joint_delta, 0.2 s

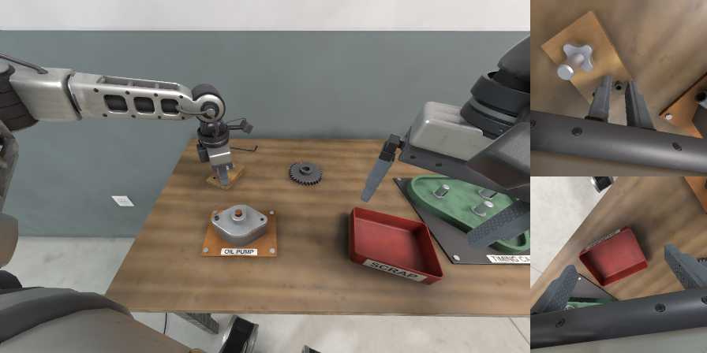R joints 120 40 -92 124 -61 92 -81, 308 -115 1017, 0 1 -100, 26 97 1, 110. L joints 103 55 -111 107 -86 78 0, 427 253 851, 0 0 -100, -77 -64 0, 19. Torso joints 333. Base. Head 19 44. Camera 118 26 1210, 68 23 -70, 32 -95 0

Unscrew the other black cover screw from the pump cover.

L512502508502511515498500 B500500500
